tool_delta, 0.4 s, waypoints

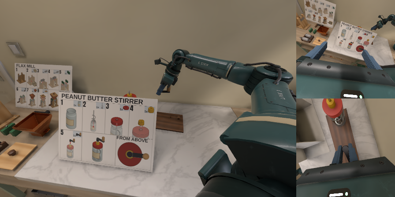R 59 344 566, -41 91 10, 24 0 97, 19. L -336 79 13, 4 52 85, 100 -2 -4, 110. Base. Head -37 35. Camera 537, 0 57 82, 100 0 0

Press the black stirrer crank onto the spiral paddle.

R597491517507499485481 L501499499 B500500500
